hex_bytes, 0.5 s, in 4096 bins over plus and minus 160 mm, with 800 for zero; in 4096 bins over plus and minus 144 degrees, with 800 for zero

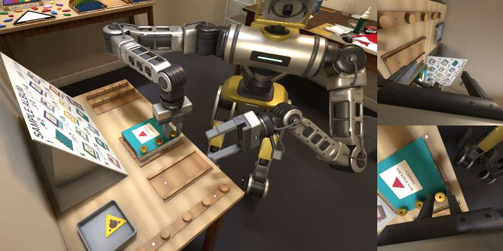R -33 528 503, 0 100 0, 90 0 44, 31. L 84 440 374, -91 29 -28, -24 -95 -19, 110. Base. Camera 582, 3 70 71, 100 -4 0

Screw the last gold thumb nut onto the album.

8018008008007FB46FB7780080080080080080000B800800800
